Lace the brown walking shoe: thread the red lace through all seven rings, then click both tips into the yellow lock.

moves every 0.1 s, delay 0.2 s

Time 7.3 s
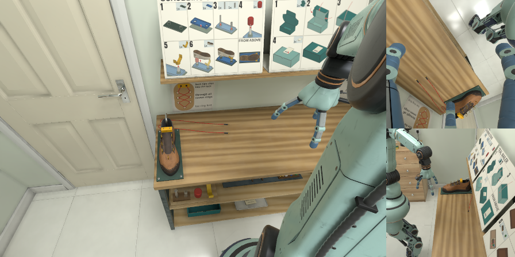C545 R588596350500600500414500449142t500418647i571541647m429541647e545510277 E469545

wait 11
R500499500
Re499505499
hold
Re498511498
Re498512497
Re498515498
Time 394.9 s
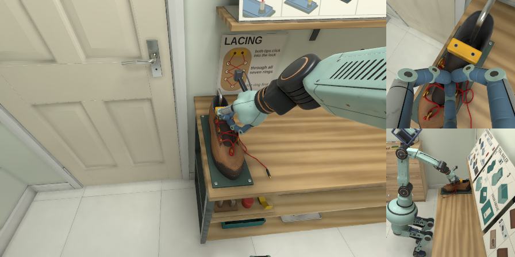C546 R527591348462579548592535516001t500493631i509504633m491504633e553508237 E495546

R492503502500500501500
R493502501500498505500
R493501501501496508500
R495500501501494510500
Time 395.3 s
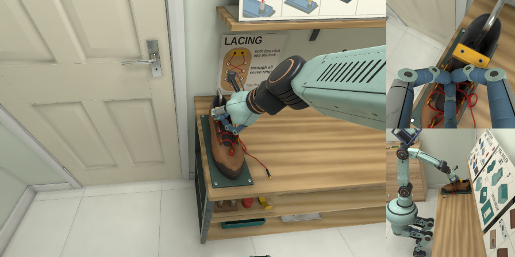C546 R523592349462579548592535515001t500493631i509504633m491504633e553508239 E495546

R496500500501494510500
R498500500501497506500
hold
hold
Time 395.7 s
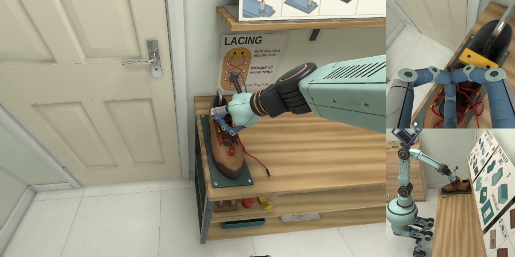C546 R521592349448573545585547522001t500493631i509505633m491504633e552509242 E495546

hold
R500500500
hold
R500500500500496501500
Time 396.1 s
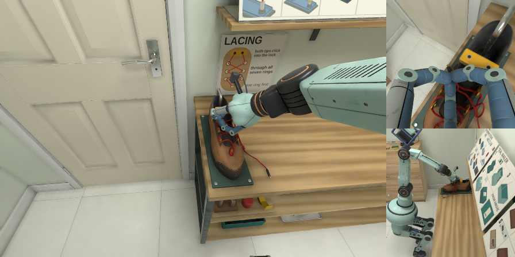C546 R521592349448572545585547523001t500493631i509505633m492504633e552509242 E495546

R500500500500491502500
R500500501500491502500
hold
hold
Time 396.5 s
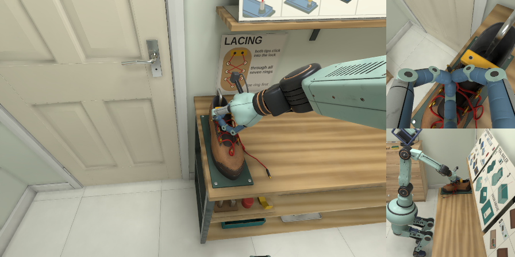C546 R521592349443571541582549529001t500493631i509505633m492504633e552509244 E495546

hold
hold
hold
R500500500501499502500
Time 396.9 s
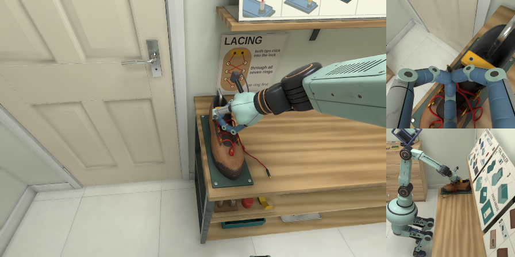C546 R521592350442571540581549531001t500493631i509505633m492504633e552510246 E495546

R500500500501498503500
hold
R500500499500499500500
hold
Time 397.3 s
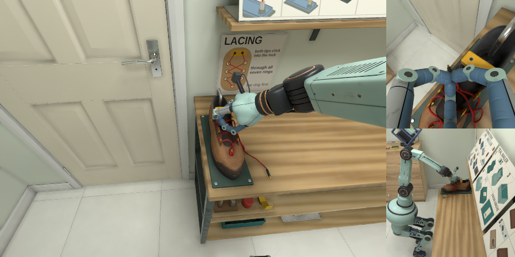C546 R521592350439569539579551533001t500493631i509505633m492504633e552510247 E495546

hold
hold
Rt500499500i497499498m503499498
Rt500497501i499500499m501500499
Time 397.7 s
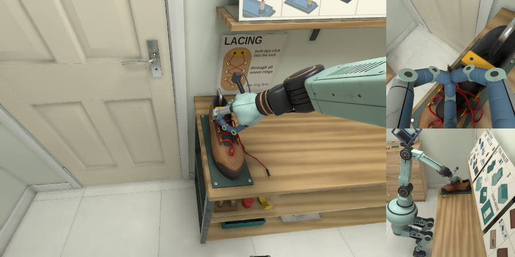C546 R521592349439569539579551533001t500493631i509505633m492504633e552510247 E495546

Rt500496502i501501500m499501500
Rt500497501
Rm499501500
Rt500496500i503502500m497502500
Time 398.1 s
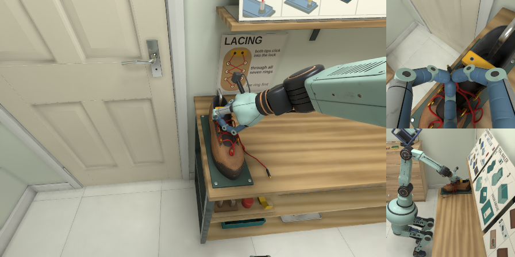C546 R521592349439569539579551533004t500490633i509505633m491505633e553510247 E495546

hold
hold
R500500501
hold
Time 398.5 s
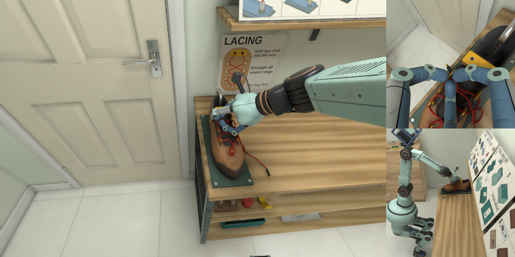C546 R521592349439569539579551533010t500486633i511506632m489506633e552510247 E495546

hold
Ri502501501
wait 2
R498497498498496495500t500499500i503502501m499501500
R497494497496492489500
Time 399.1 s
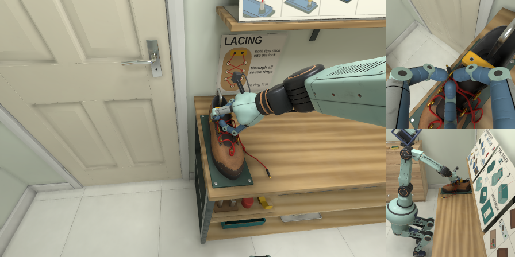C546 R521592349439569539579551533012t500486633i512506632m488507633e552510247 E495546

R495491497495488483500i501501500
R494490497495486479500t500499500m499501500
R493492498496485476500
R493494500497484474500
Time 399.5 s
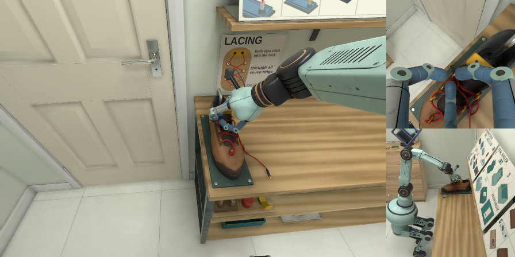C546 R520590348447579529582541540015t500485633i514508633m487507633e553510248 E495546

R492497502498484473500
R491499503498484473500
R491500504498484472500
R491500504499484472500
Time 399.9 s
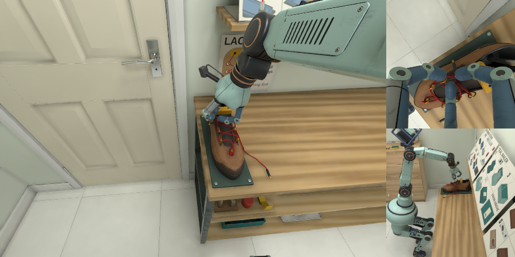C546 R517588348475595516580511558016t500484633i514508633m486508633e551512253 E495546

R491501503498484472500
R492503503496484472500
R492505503494484473500
R493507502493484473500
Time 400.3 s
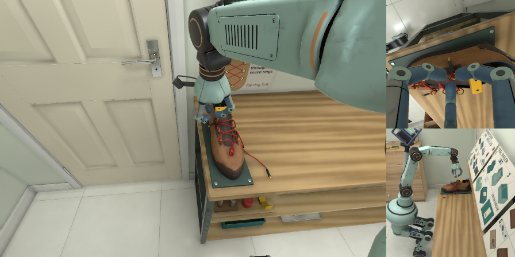C546 R514588349512598512562483576016t500484633i514508633m486508633e545516263 E495546

R494508501491484473500
R495510500489484473500
R496512500487485474500
R497512499487486475500
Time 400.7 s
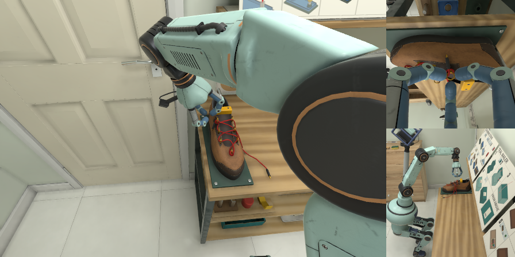C546 R512590350548587510532472590016t500484633i514508633m486508633e533523273 E495546

R497513499486486474500
R497512499487487475500
R497510499489489479500
R498508499492491484500
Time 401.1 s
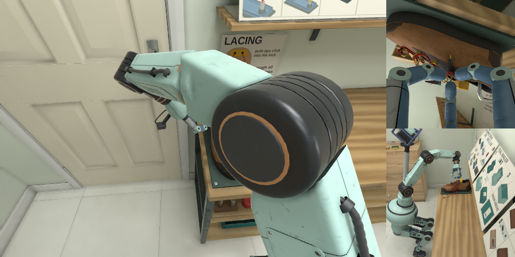C546 R511594349576565509502484599016t500484633i514508633m486508633e521533280 E495546

R499504500496495491500
R500502500
hold
hold
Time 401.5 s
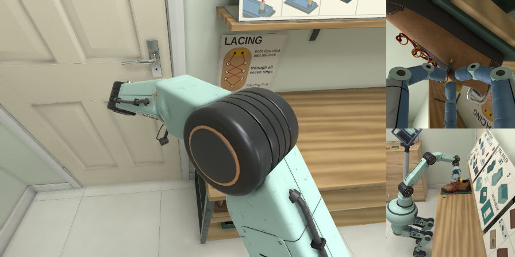C546 R511597349588546513487497599016t500484633i514508633m486508633e514539283 E495546

R501500500506504502500i499500500
R501500500514509503500
R501500500520512504500
R500500499524514505500
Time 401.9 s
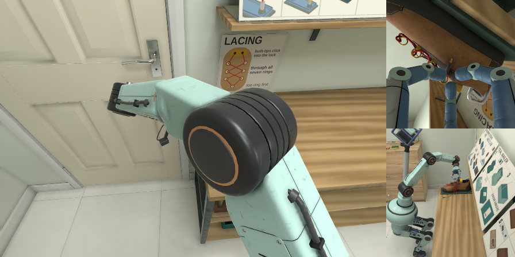C546 R511597349588546513489494599016t500484633i514508633m486508633e514539283 E495546

R500499499526516506500
R501499500526516506500
R501500500526516506500
R501500499526515506500
